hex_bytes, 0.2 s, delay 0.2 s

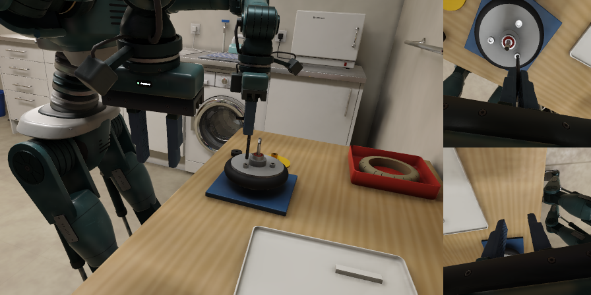R -73 173 379, 2 99 16, -98 -1 19, 33. L 71 213 630, -1 100 -1, -3 -1 -100, 5. Base. Camera 371, 2 38 92, 100 -6 0

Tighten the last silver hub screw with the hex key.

59075887E81B65F80EB368067326C87007CF857FFE800800800
